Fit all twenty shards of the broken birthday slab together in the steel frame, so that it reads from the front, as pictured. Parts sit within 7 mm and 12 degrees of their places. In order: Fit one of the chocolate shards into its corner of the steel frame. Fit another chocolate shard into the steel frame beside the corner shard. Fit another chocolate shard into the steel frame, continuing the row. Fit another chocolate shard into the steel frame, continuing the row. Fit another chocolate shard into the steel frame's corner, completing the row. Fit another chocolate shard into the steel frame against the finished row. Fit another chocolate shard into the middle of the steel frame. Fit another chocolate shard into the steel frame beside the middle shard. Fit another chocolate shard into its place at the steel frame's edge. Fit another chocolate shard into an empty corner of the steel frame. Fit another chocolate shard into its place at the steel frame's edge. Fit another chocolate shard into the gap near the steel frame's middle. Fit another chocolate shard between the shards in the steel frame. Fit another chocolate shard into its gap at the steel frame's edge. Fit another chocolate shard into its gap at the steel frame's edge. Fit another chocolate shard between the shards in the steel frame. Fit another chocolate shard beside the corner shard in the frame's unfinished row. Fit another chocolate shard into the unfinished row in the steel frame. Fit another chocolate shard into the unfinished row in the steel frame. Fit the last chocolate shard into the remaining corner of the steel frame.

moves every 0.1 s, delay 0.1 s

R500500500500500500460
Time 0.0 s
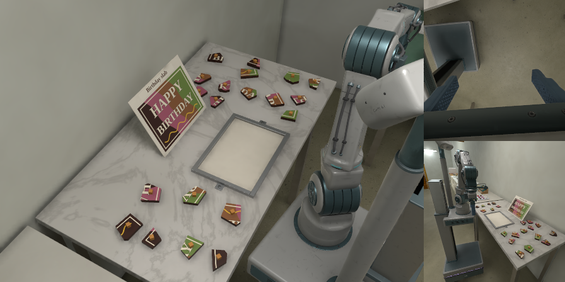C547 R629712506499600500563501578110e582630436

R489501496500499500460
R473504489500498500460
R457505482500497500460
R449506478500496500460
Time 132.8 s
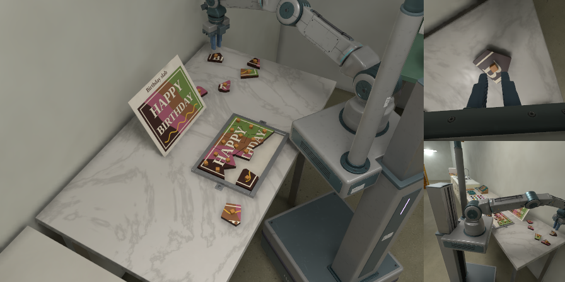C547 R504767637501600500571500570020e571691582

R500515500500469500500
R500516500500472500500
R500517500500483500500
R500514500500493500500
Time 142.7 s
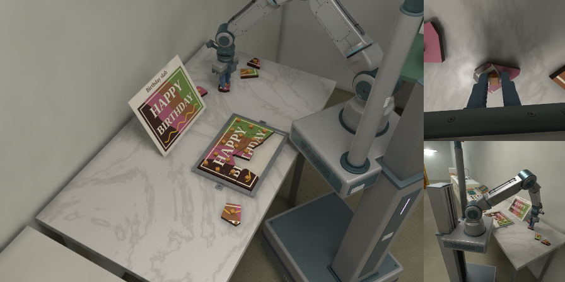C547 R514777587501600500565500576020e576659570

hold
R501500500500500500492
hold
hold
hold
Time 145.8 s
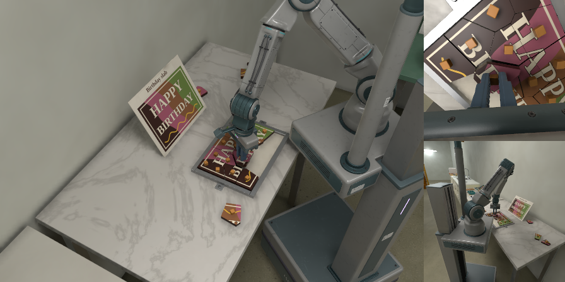C547 R526771485501600500450500587013e562644527

R500500500
hold
R501502500
R501505501500501500500
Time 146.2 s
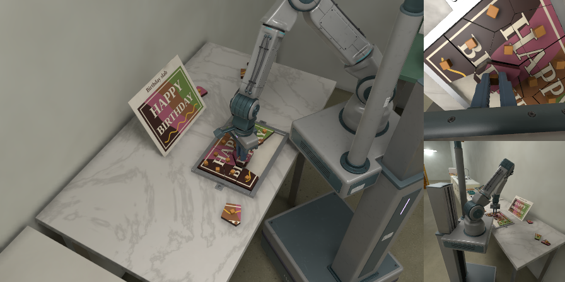C547 R526771485501600500450500587013e561644527

R500509501
R500510500
R500509500
R500506500
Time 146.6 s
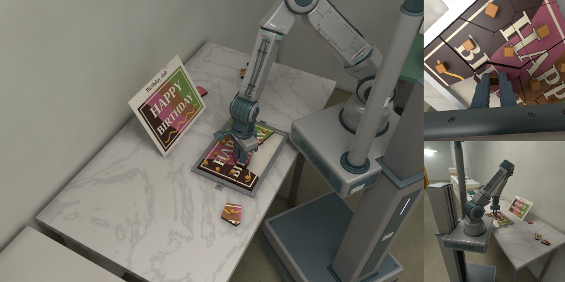C547 R526775485501600500451500587013e559646526

R499503500
hold
R500501500
hold
hold
R501501500500500500507
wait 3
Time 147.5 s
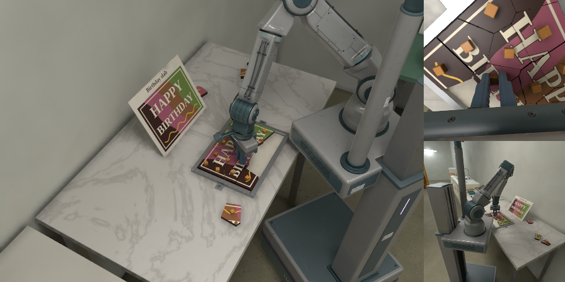C547 R525776485501600500451500587013e559646526

hold
hold
R500500500
hold
R500494501
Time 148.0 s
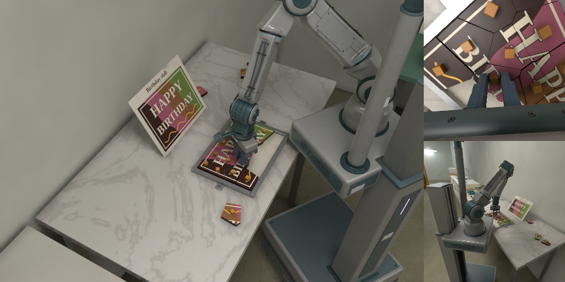C547 R525776485501600500451500587020e559647526

R500484501500501500500
R502476512500504500500
R505473531500507500500
R508478551500511500500
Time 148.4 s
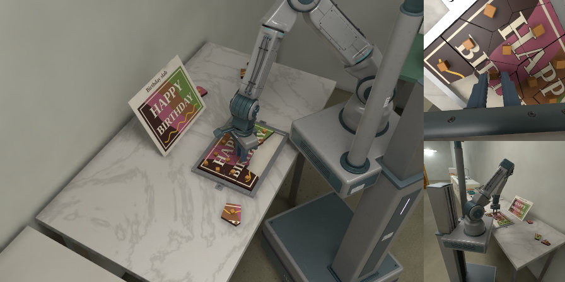C547 R526769488501600500454500589020e566641530

R509487564500515500500
R510495570500518500500
R511499571500519500500e527494532
R511500571500521500500
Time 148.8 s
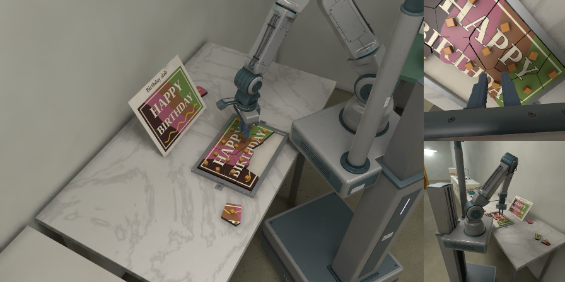C547 R530764514500600500474500597020e578636542

R511500571500522500500
R510500570500523500500
R511500570500524500500
R511500570500525500500
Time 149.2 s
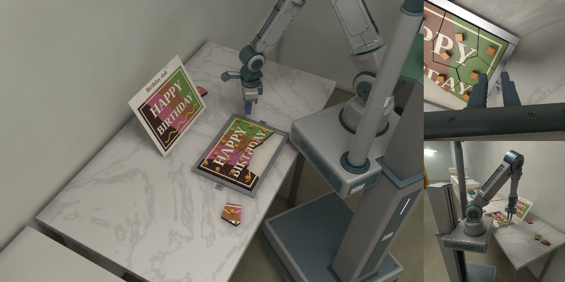C547 R535764545500600499509501600020e588635553

R510500571500524500500
R510500570500524500500
R510500571501524499500
R510500571501523499500e514513525
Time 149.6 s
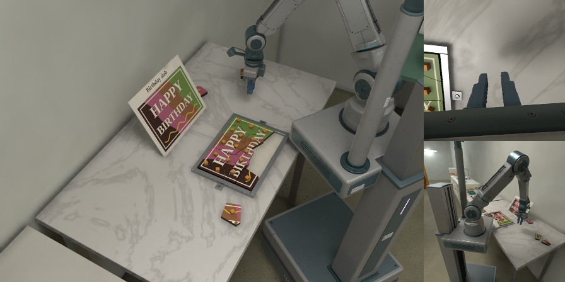C547 R540764574500600499543501590020e595638562

R509500571501522500500
R510500572500521500500
R510500572500520500500
R509501569500518500500
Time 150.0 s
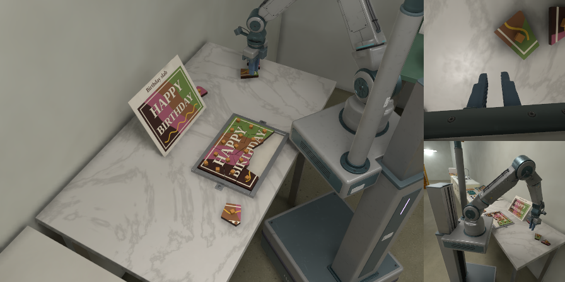C547 R543764599501600499565500576020e600645573

R508503565501515500500
R507505553501511500500
R505509536501507500500
R503508520
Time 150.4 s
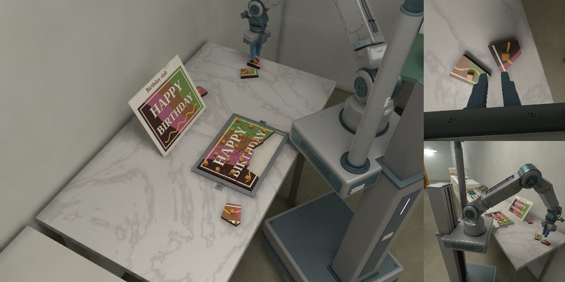C547 R547766623501600499578500562020e601654581

R501504508
R500501502
hold
hold
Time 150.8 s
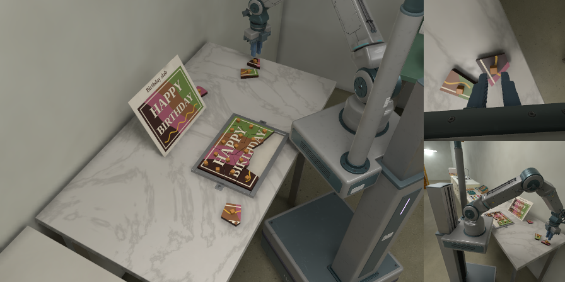C547 R547768627501600499579500561020e601656582

hold
hold
R499499499
hold
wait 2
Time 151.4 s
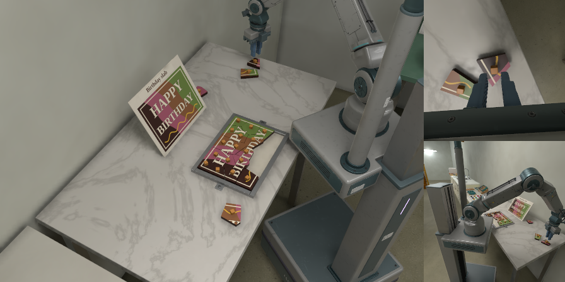C547 R547768626501600500579500561020e600656582

R500509500500499500500
R501518500500498500500
R501523500
R501521501
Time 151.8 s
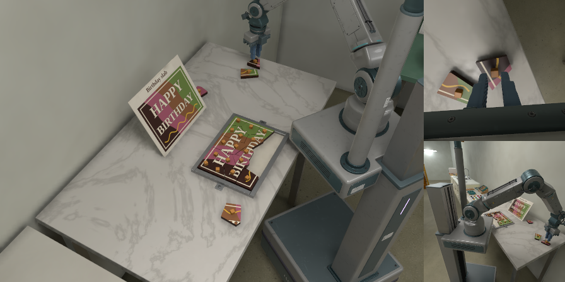C547 R547773626501600499578500563020e599659583

R500513500
R500506500
hold
hold
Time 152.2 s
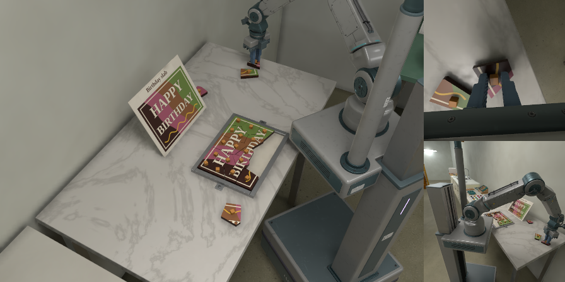C547 R547777626501600500578500562020e598661584

hold
R500499500500500500492
hold
hold
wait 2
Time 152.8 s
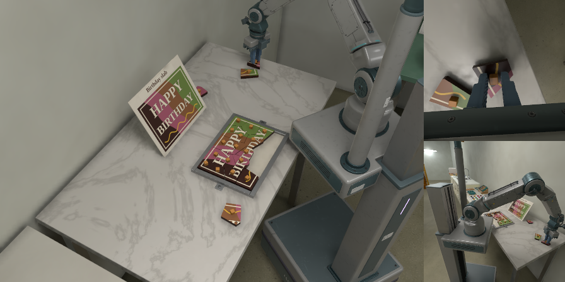C547 R547777626501600500578500562020e599661584

hold
hold
R500499500
R499494500
R499486499500499500500e506493498
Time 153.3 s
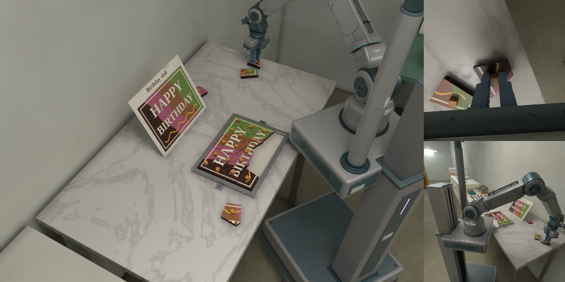C547 R547776626501600500578500562013e599660584

R499477490500497500500
R499471474500493500500
R497473455500489500500
R496482441500485500500
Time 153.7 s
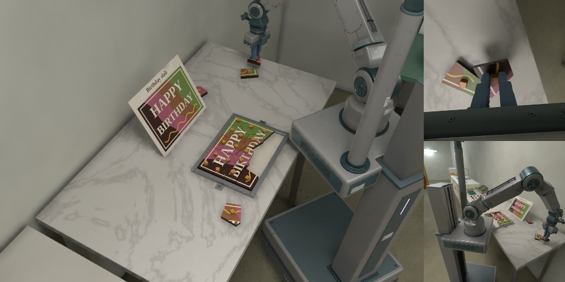C547 R546766617501600500572500569013e601651578

R495492434500482500500
R495498432500481500500
R495500430500479500500
R496500431500478500500e494484477
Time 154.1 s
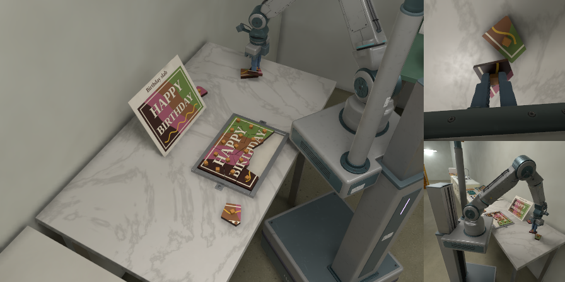C547 R544764590500600501552499586013e599640567

R496499432500476500500e493486478
R496499432500476500500e490488478
R495500431500475499500e487490477
R496501431499475499500
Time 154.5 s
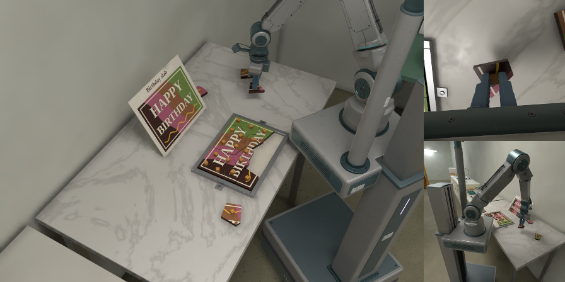C547 R542764562501600501520499598013e595635558

R496500432499475500500
R497499431499475500500
R497500430500475500500
R497500429500476500500
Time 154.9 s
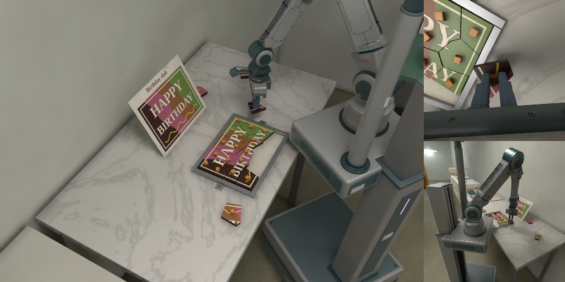C547 R541764534500600501485499599013e588633547

R498500430499477500500
R498500430499478500500
R498500430499479499500
R497501429500481499500e473508473
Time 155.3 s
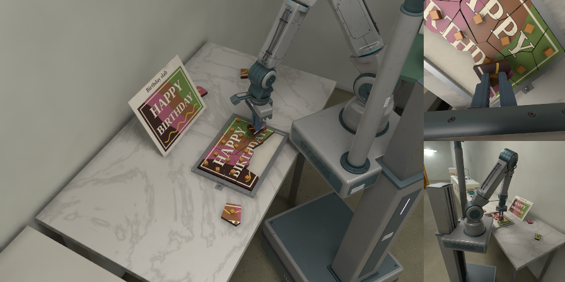C547 R539764506501600501455500589013e579633536

R497503431500483500500e472511472
R498508437499486500500
R499513451499490500500
R499517471500494500500
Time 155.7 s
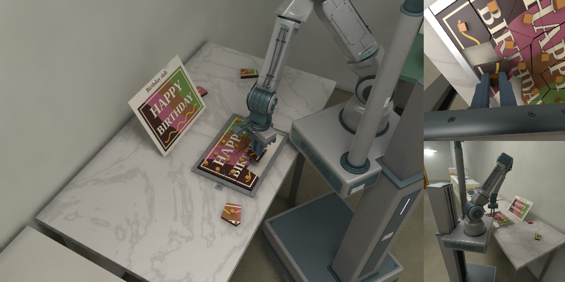C547 R538767481501600501437500578013e568638525

R500515487500497500500
R500508496
hold
hold
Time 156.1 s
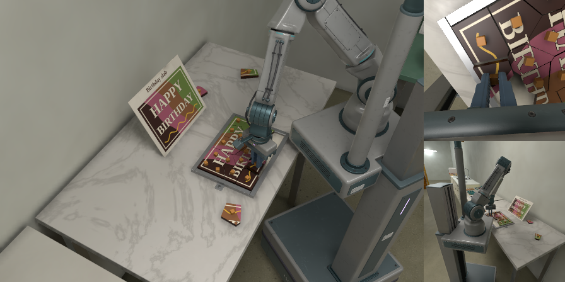C547 R538771478501600501435500576013e564641522

hold
hold
R501500501
hold
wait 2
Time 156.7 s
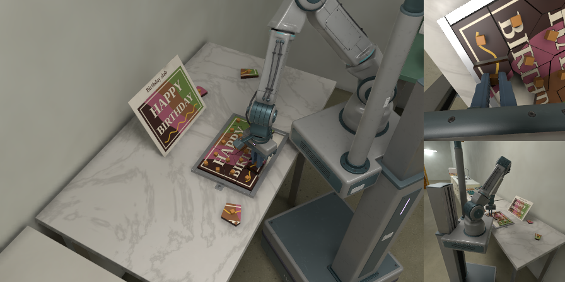C547 R538771478501600501435500576013e564641522

R500502500
R500504500
R500508500
R500509500499500501500
R500509500
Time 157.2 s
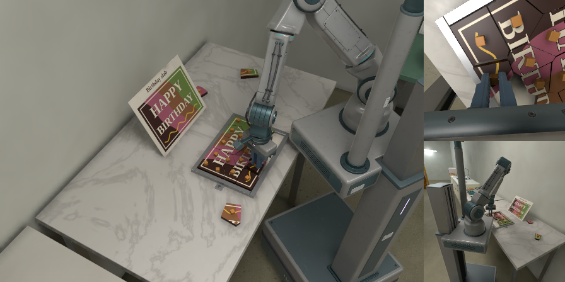C547 R538773478501600501435500576013e562642521

R501507499
hold
hold
hold
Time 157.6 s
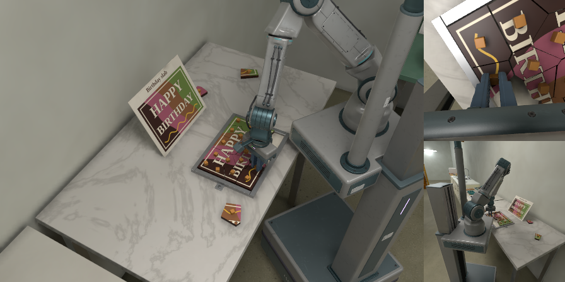C547 R538776478500600500435500576013e561643520

R500500501500500500507
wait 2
R500500500
R500499500
R500490500
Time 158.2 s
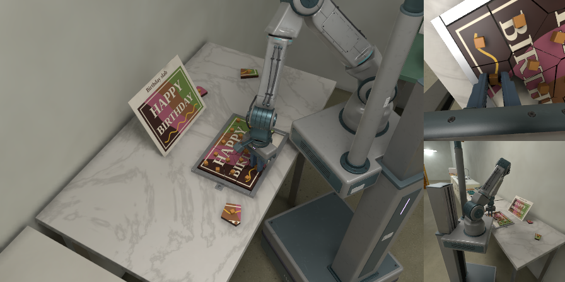C547 R538776478500600500435500576020e561643520

R499480504
R495474520500499501500
R490475539499498501500
R484482556499498501500
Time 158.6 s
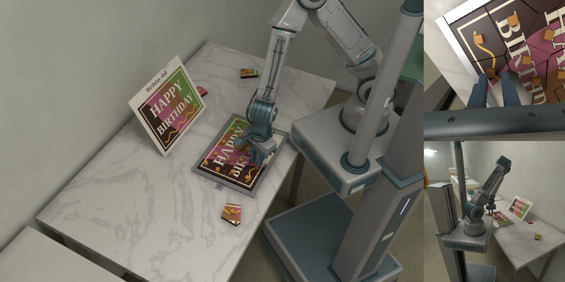C547 R537768483499600500435500576020e569638528

R481491565498498501500e520501549
R477497568498498502500e517507550
R476500568498497502500e515511548
R475501567499497502500e514515545
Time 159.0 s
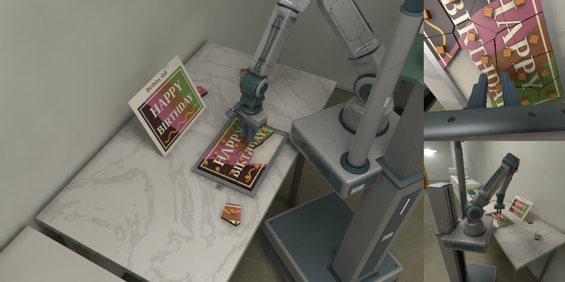C547 R529764508497600497432501574020e577639547

R472500566499497502500
R468500565498497502500
R466500563498497502500
R464500561498497502500
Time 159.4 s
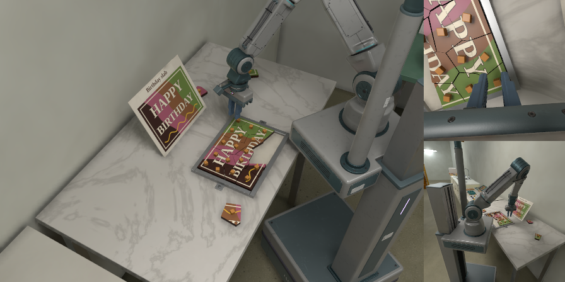C547 R517764535495600493429501571020e581648564

R461500560499497502500
R459500559499498502500
R458500557499498502500e490538523
R459502552499498502500
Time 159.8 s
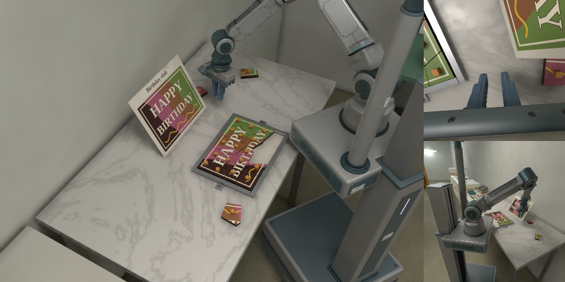C547 R502765559493599491427501568020e580662575

R463504546
R472507533500499501500
R481508521
R491506510
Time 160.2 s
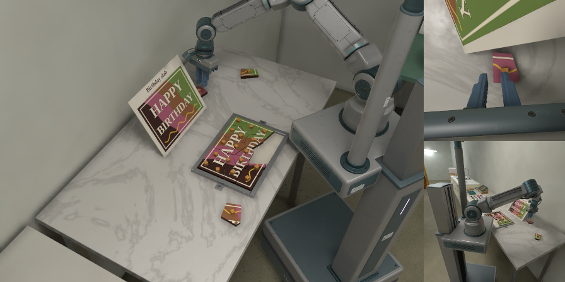C547 R488767576492599489425501566020e574675578

hold
hold
hold
hold
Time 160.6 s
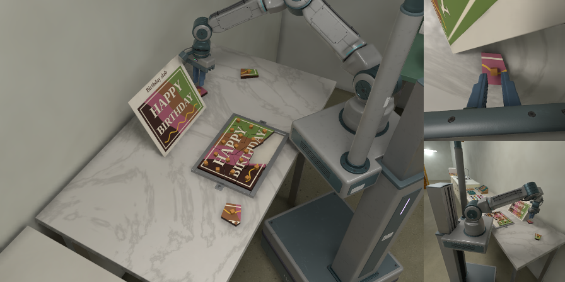C547 R487768578492599490425501566020e573675578

hold
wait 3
R499508499499502500500
R499517499499503500500
R500523499
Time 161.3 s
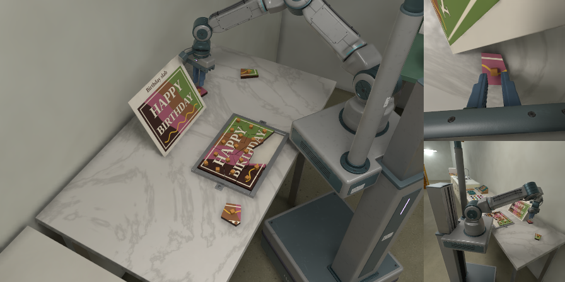C547 R487769577491599489426501567020e572677578

R500521500
R501513500500501500500
hold
R500500500
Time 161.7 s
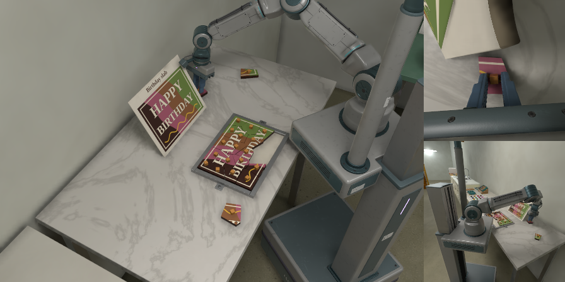C547 R487777577491599489427501569020e571680579

hold
hold
R500500500500500500492
hold
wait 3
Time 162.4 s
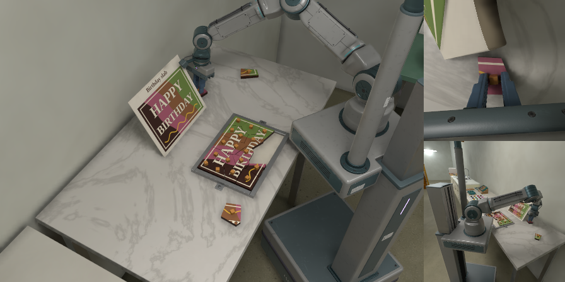C547 R487777577491599489427501569013e571680579

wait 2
R500499500
R500494500500499500500
R500486500500497500500
R502480498500490500500
